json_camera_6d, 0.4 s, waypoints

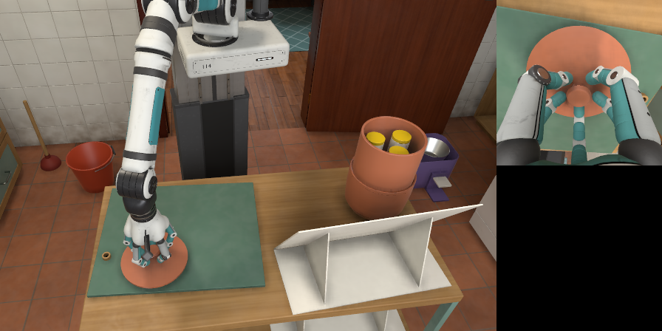R -245 221 1047, -2 74 67, -75 -45 48, 41, tips 0 -28 146, 27 -9 146, 17 23 147, -17 23 147, -27 -9 147. Base. Camera 922, 1 -74 -67
{"arm": {"position": [-0.245, 0.221, 1.047], "rotation": [-0.658, 0.499, -0.564, -0.753, -0.454, 0.477], "gripper": 0.041, "thumb": [0.000, -0.028, 0.146], "index": [0.027, -0.009, 0.146], "middle": [0.017, 0.023, 0.147], "ring": [-0.017, 0.023, 0.147], "little": [-0.027, -0.009, 0.147]}, "base": [0.000, 0.000, 0.000]}

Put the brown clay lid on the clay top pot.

{"arm": {"position": [-0.245, 0.223, 1.048], "rotation": [-0.652, 0.501, -0.569, -0.758, -0.448, 0.473], "gripper": 0.033, "thumb": [0.000, -0.024, 0.146], "index": [0.023, -0.008, 0.146], "middle": [0.014, 0.019, 0.147], "ring": [-0.014, 0.019, 0.147], "little": [-0.022, -0.007, 0.147]}, "base": [0.000, -0.001, 0.000]}
